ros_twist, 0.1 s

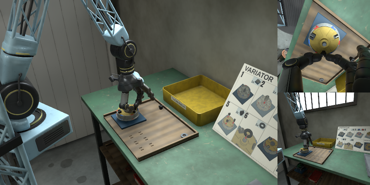R 477 -162 76, 1 -7 -100, 100 9 1, 10, tips 0 -18 158, 30 108 169, 0 15 160, -30 109 169. Camera -338 -911 759, 66 58 -48, 62 -78 -9

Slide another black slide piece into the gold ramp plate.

twist: {linear: {x: 0.000, y: 0.000, z: 0.000}, angular: {x: 0.00, y: 0.00, z: 0.00}}
gripper: {position: 0.000}
thumb: {thumb_x: 0.000, thumb_y: 0.000, thumb_z: 0.000}
index: {index_x: 0.000, index_y: -0.009, index_z: 0.009}
middle: {middle_x: 0.000, middle_y: 0.000, middle_z: 0.000}
ring: {ring_x: 0.000, ring_y: -0.010, ring_z: 0.000}
